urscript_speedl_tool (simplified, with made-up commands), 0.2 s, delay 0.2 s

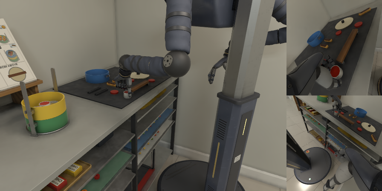R 458 374 1129, 15 92 -36, -97 21 12, 96, tips 15 -12 123, 21 106 124, 4 106 125, -13 107 122, -28 104 102. L -85 415 1037, 10 99 4, 40 0 -92, 35, tips 15 -13 125, 15 -81 126, 6 -44 74, -9 -40 66, -21 -39 60. Base. Camera 1253, 0 39 92, 100 0 0

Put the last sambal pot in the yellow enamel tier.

right: speedl(in_tool([0.000, 0.000, 0.000, 0.00, 0.00, 0.00]), a=5)
right: rq_move(0)
right: set_thumb([0.000, 0.000, 0.000])
right: set_index([0.000, 0.000, 0.000])
right: set_middle([0.000, 0.000, 0.000])
right: set_ring([0.000, 0.000, 0.000])
right: set_little([0.000, 0.000, 0.000])
left: speedl(in_tool([0.000, 0.000, 0.000, 0.00, 0.00, 0.00]), a=5)
left: rq_move(186)
left: set_thumb([0.000, -0.007, 0.000])
left: set_index([0.000, 0.015, 0.000])
left: set_middle([0.000, 0.000, 0.000])
left: set_ring([0.000, 0.000, 0.000])
left: set_little([0.000, 0.000, 0.000])
set_base([0.000, 0.000, 0.00])
